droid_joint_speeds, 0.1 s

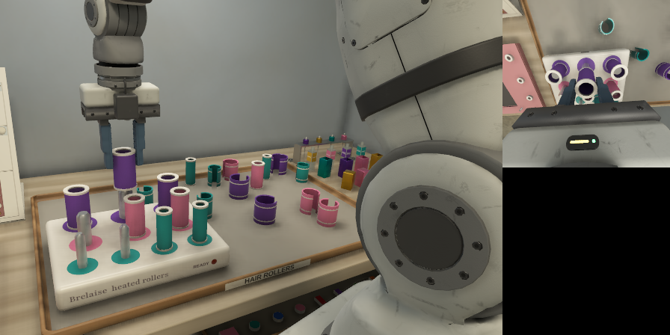R joints -4 25 109 0 45 15, 556 33 155, 1 0 -100, -19 -98 0, 37. Torso joints 512. Camera -19 276 376, 69 -63 -35, -66 -75 7

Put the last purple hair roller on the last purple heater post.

[0.00, 0.13, 0.06, 0.00, -0.19, 0.00, 0.72, 0.000]
